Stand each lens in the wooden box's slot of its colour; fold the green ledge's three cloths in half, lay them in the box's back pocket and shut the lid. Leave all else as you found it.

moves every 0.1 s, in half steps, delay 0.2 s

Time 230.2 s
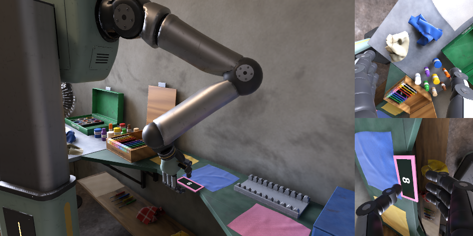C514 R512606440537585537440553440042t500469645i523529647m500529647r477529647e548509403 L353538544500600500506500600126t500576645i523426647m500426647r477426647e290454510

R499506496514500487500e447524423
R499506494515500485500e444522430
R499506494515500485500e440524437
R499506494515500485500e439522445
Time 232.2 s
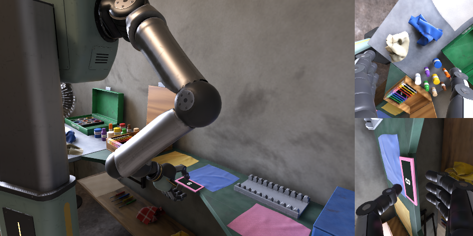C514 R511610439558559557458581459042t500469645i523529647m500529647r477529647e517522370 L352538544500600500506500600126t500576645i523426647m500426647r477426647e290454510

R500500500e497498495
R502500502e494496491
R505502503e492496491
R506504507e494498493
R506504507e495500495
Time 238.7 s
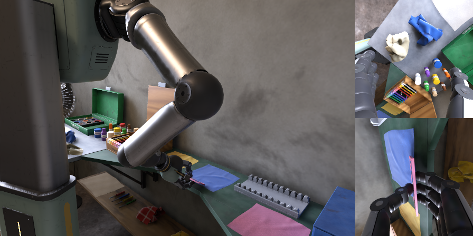C514 R517605446556561556457579457000t500492644i523510646m500510646r477509646e517517366 L352538544500600500506500600126t500576645i523426647m500426647r477426647e290453510

R505488505495500505500
R507488505495500505500
R505488505495500505500
R505488503495498505500
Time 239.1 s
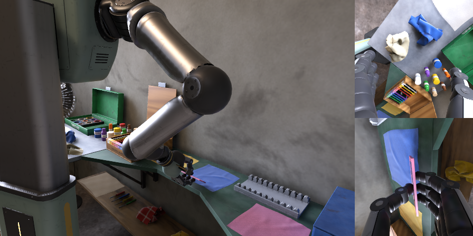C514 R517603447553566553453575453000t500492644i523510646m500510646r477510646e521514367 L352538544500600500506500600126t500576645i523426647m500426647r477426647e290453510

R505488503495498507500
R505490503495500505500
R504490501497500503500
R502494500498500502500
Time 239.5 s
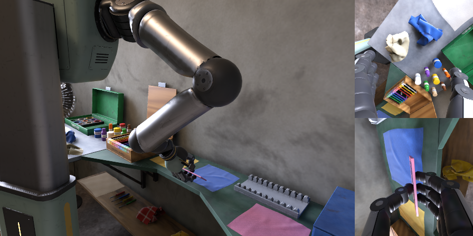C514 R519600448550570551451571450000t500492644i523510646m500510646r477510646e526510368 L352538544500600500506500600126t500576645i523426647m500426647r477426647e290453510

R500496500
hold
hold
R502498498
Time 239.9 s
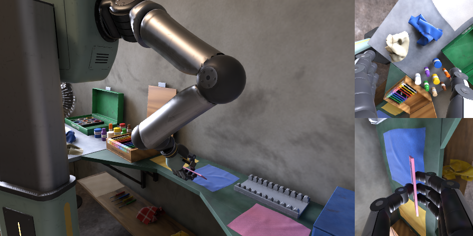C514 R519599449549572550449570449000t500492644i523510646m500510646r477510646e528509369 L353538544500600500506500600126t500576645i523426647m500426647r477426647e290453510

hold
Rt500508497i500496499m500496499r500495499
R498500498t500510496i500494498m500495498r500494498e514504516
Rt500510495m500494498e527504529
R500500500500500500500t500511495e528506535
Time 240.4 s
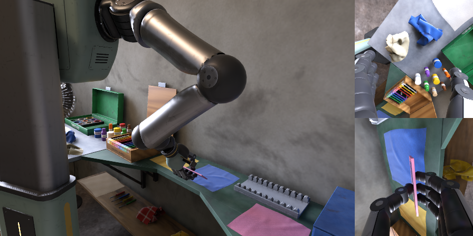C514 R519599449549572550450570449000t500492644i523510646m500510646r477510646e528508369 L353538544500600500506500600126t500576645i523426647m500426647r477426647e290453510

Re528506537
Re524506534
R500498498e520504528
R500496500498500502500e520498526
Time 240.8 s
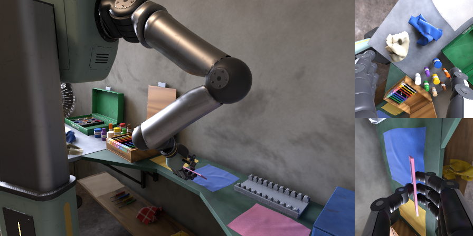C514 R519599449549572550450570449000t500492644i523509646m500509646r477509646e534510376 L353538544500600500506500600126t500576645i523426647m500426647r477426647e290454510

R503494503497500505500e521488520
R508490507493500508500
R510484510490500510500
R514478516487500515500
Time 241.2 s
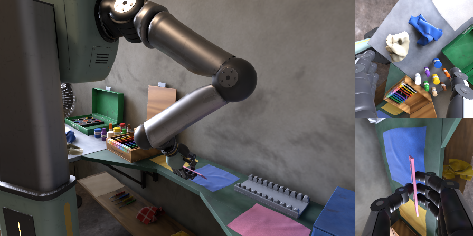C514 R519599449548573549448568448000t500492644i523509646m500509646r477509646e538509382 L353538544500600500506500600126t500576645i523426647m500426647r477426647e290454510

R516476519483500518500
R517474521483498518500
R516476517485498515500
R513480514486500513500
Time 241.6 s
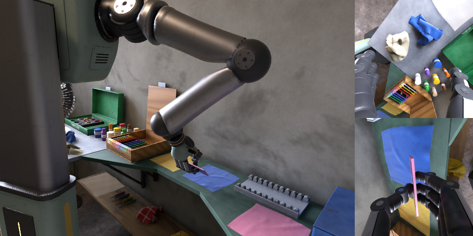C514 R522595452540582541442557442000t500492644i523509646m500509646r477509646e548496389 L353538544500600500506500600126t500576645i523426647m500426647r477426647e290454510

R510482510486500513500
R510480508486500513500
R510482508486500513500
R510484510487500515500
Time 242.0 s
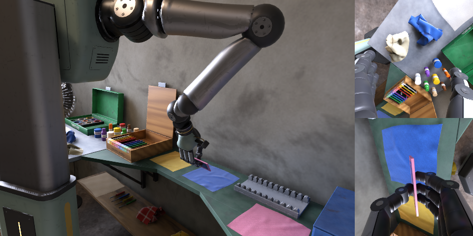C514 R525591456531589532437545437000t500492644i523509646m500509646r477509646e556476399 L353538544500600500506500600126t500576645i523426647m500426647r477426647e290454510

R512482516485500517500
R510480520483502518500
R506476527483510518500t500510495r500493497
R499476535485516515500
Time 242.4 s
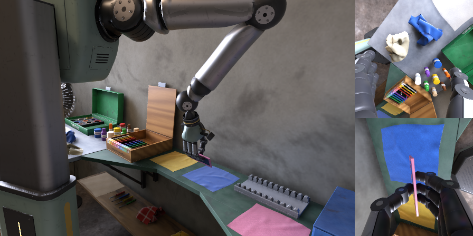C514 R527587459522595523433532433000t500492644i523509646m500509646r477509646e557467403 L353538544500600500506500600126t500576645i523426647m500426647r477426647e290454510

R494478540487520515500
R488480541487520515500
R482482541487518515500
R478486540489518515500e494574548
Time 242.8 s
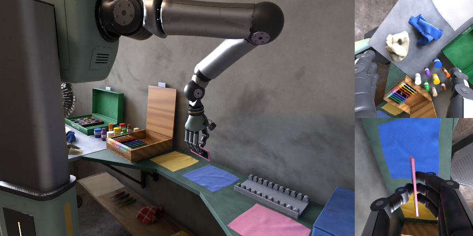C514 R528583466512599511424516438000t500492644i523509646m500509646r477509646e557478403 L353538544500600500506500600126t500576645i523426647m500426647r477426647e290454510

R473490538490518512500e505532560
R471490535494516509500e507506562
R468492531495518507500e507498560
R464492530497522507500e504496558
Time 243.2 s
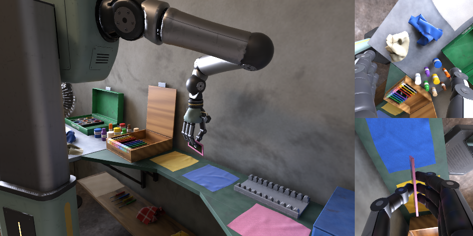C514 R523580475502600502415503448000t500492644i523509646m500509646r477509646e556493413 L353538543500600500506500600126t500576645i523426647m500426647r477426647e290454510

R458492532497526505500e503498563
R452494533499526504500e498502566
R447498532499526504500e495506562
R447500530499526504500e491508563
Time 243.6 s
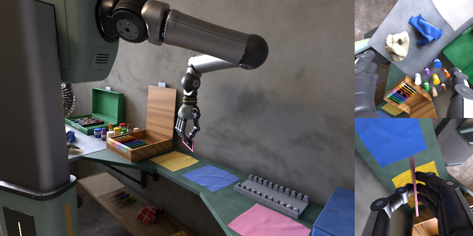C514 R515578482498600499407497463000t500492644i523509646m500509646r477509646e557492426 L353538543500600500506500600126t500576645i523426647m500426647r477426647e290454510

R445498530499526504500e489506564
R443498531499526504500e488500566
R445498530499526504500e484494569
R447498530499526504500e485490565
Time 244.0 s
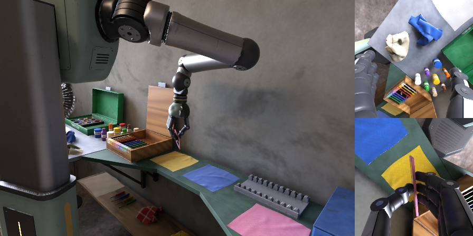C514 R504578489495600498402494482000t500492644i523509646m500509646r477509646e556493439 L353538544500600500506500600126t500576645i523426647m500426647r477426647e290454510

R445498530499526504500e481494563
R443498531499526504500e479492564
R445498528499526504500e477484564
R445498528499526504500e475478565
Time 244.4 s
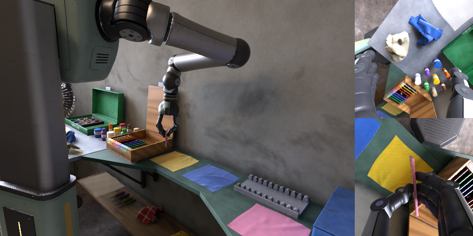C514 R492578496492600498400492502000t500492644i523509646m500509646r477509646e552492454 L352538544500600500506500600126t500576645i523426647m500426647r477426647e290454510

R447498528499526504500e474476561
R447498530499526504500e470472562
R445498530499526504500e466476560
R447498530499526504500e464490553
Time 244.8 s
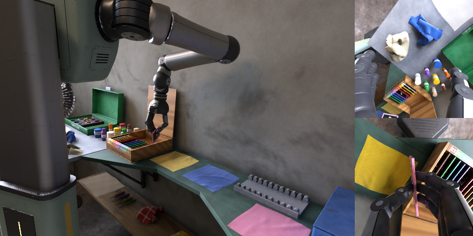C514 R480578503489599499403490522000t500492644i523509646m500509646r477509646e547487467 L352538544500600500506500600126t500576645i523426647m500426647r477426647e290454510

R447498528499526504500
R447498528499526504500
R447498528499526504500
R449502527499526504500
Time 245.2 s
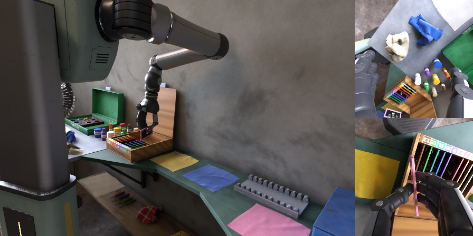C514 R468578510487599500410488541000t500492644i523509646m500509646r477509646e539485479 L352538544500600500506500600126t500576645i523426647m500426647r477426647e290454510

R449506529499524504500
R447514532500522502500
R451522529500520502500
R458524525500516502500
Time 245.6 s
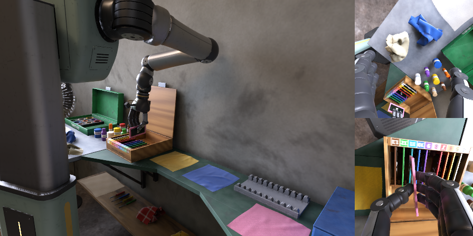C514 R456579517484599502420486558000t500492644i523509646m500509646r477509646e531488487 L352538544500600500506500600126t500576645i523426647m500426647r477426647e290454510

R467520519500512500500
R478512513502508500500
R487508507502506500500
R494504501
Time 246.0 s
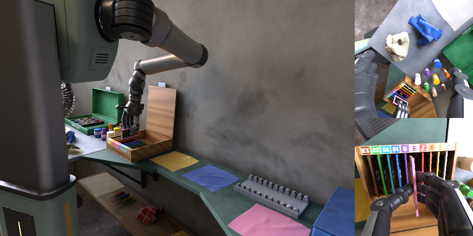C514 R446584524484599503428486568000t500492644i523509646m500509646r477509646e522493493 L352538544500600500506500600126t500576645i523426647m500426647r477426647e290454510

hold
hold
hold
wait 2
R503496497
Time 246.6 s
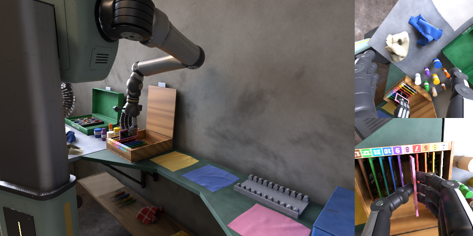C514 R444586525485599504430486570000t500492644i523509646m500509646r477509646e520494494 L352538544500600500506500600126t500576645i523426647m500426647r477426647e290454510

hold
hold
R501502496
R501506494
R501508494498500498500
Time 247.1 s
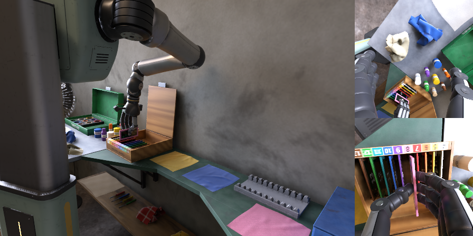C514 R445585525485599504430486570000t500492644i523509646m500509646r477509646e520494494 L352538544500600500506500600126t500576645i523426647m500426647r477426647e290454510

R501508494
R501504496
hold
hold
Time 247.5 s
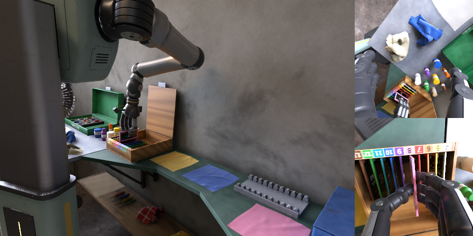C514 R445587524485599503430488570000t500492644i523509646m500509646r477509646e519495494 L352538544500600500506500600126t500576645i523426647m500426647r477426647e290454510

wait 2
R502502498
R502506498
R502508498
R502506498e497498503
